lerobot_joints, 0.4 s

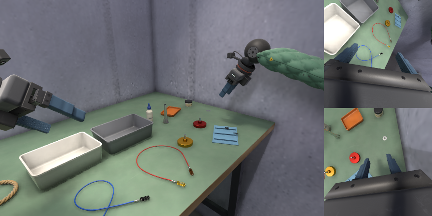R joints 68 36 -56 85 -110 76 1, 975 -180 124, 39 34 -85, 64 -77 -2, 48. L joints 2 68 15 138 -89 69 25, 565 347 219, 48 -57 -66, -45 -81 37, 110. Torso joints 574. Camera 172 168 387, 93 -8 -36, -10 -99 -4
{"right_j1.pos": 67.7, "right_j2.pos": 36.4, "right_j3.pos": -56.3, "right_j4.pos": 85.3, "right_j5.pos": -110.0, "right_j6.pos": 75.7, "right_j7.pos": 0.7, "right_grip.pos": 44, "left_j1.pos": 1.9, "left_j2.pos": 68.2, "left_j3.pos": 15.2, "left_j4.pos": 137.8, "left_j5.pos": -89.0, "left_j6.pos": 68.9, "left_j7.pos": 24.9, "left_grip.pos": 100, "t1.pos": 574.4}

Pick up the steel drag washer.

{"right_j1.pos": 71.2, "right_j2.pos": 26.2, "right_j3.pos": -59.6, "right_j4.pos": 68.0, "right_j5.pos": -112.5, "right_j6.pos": 74.7, "right_j7.pos": -3.8, "right_grip.pos": 39, "left_j1.pos": 1.9, "left_j2.pos": 68.2, "left_j3.pos": 15.3, "left_j4.pos": 137.9, "left_j5.pos": -89.0, "left_j6.pos": 68.9, "left_j7.pos": 24.9, "left_grip.pos": 100, "t1.pos": 574.4}
